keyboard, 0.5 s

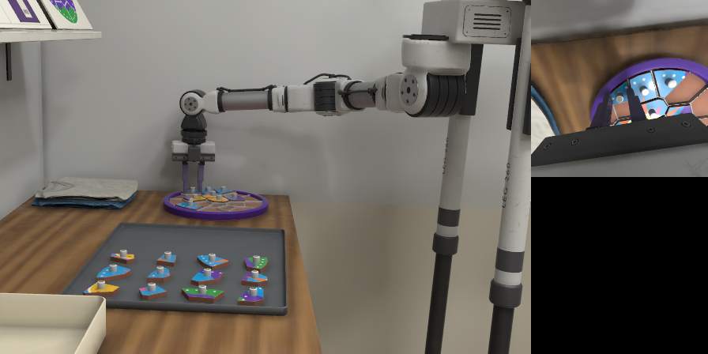R -177 409 1824, 0 100 0, 99 0 14, 26. Base. Camera 1184, 1 20 98, 100 -4 0

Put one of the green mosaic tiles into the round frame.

> d4 r22 s11 q1
